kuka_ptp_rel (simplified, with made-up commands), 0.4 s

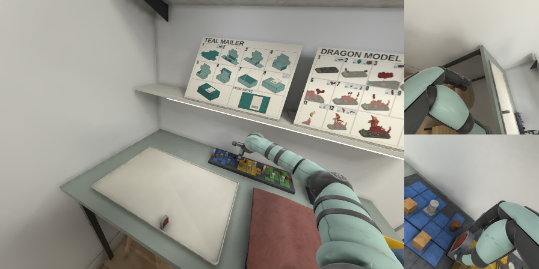R joints 42 81 -29 72 76 -69 83, 575 -609 54, 11 11 -99, 59 -81 -2, 17, tips 12 17 105, 13 57 106, 6 38 53. L joints -58 9 37 137 155 -80 46, 164 295 115, 35 -92 15, -85 -24 47, 81, tips 13 10 103, 18 -89 104, 3 -90 105. Torso joints 165. Base. Head -33 18. Camera 195 -51 524, 71 -51 -49, -52 -84 12

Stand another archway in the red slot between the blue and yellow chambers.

R: PTP_REL {A1 -0.24, A2 -0.57, A3 -0.16, A4 -0.43, A5 -0.68, A6 0.69, A7 -0.13}
R: GRIP(2.2)
